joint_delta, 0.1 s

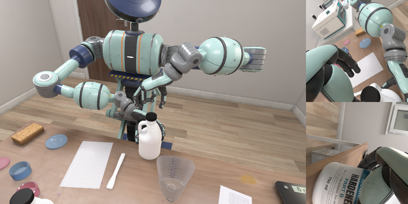R joints 78 14 -103 118 8 -40 3, 418 190 824, 77 40 -50, -46 89 0, 88, tips 15 -6 124, 21 96 125, 4 98 125, -12 96 121. L joints 119 66 -100 120 -58 62 155, 427 188 1004, 2 -2 -100, -25 97 -3, 60, tips 15 -10 124, 23 -84 125, 6 -84 125, -10 -40 66. Torso joints 283. Camera 943 304 1348, -83 -17 -53, -23 97 5

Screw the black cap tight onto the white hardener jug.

R500501500500500500500481t501534501i500481501m500488500r500494501 L500500500500500500500501t500500500i500500500m500499500r500500500
